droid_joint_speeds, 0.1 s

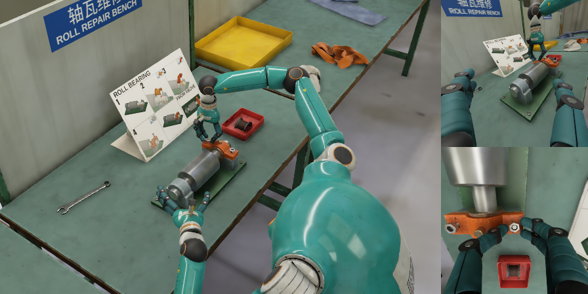R joints -44 132 64 82 -65 79 -149, 522 -404 109, 0 0 -100, 98 -20 0, 19, tips 0 -19 145, 12 17 147, -12 17 146. L joints 56 50 -29 138 37 -37 104, 458 -25 195, 50 -87 -7, -85 -47 -23, 126, tips 0 75 145, 12 -74 147, -12 -74 147. Torso joints 392. Base. Camera 20 917 1258, 25 -72 -65, -94 -34 2

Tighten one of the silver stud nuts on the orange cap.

[0.00, -0.01, -0.01, 0.00, 0.00, 0.00, -0.01, 0.85, 0.000, 0.000, 0.000, 0.000, 0.000, 0.000, 0.000, 0.000, 0.000, 0.00, 0.00, 0.00, 0.00, 0.00, 0.00, 0.00, 0.00, 0.000, 0.000, 0.000, 0.000, 0.000, 0.000, 0.000, 0.000, 0.000, 0.000, 0.000, 0.000, 0.00]
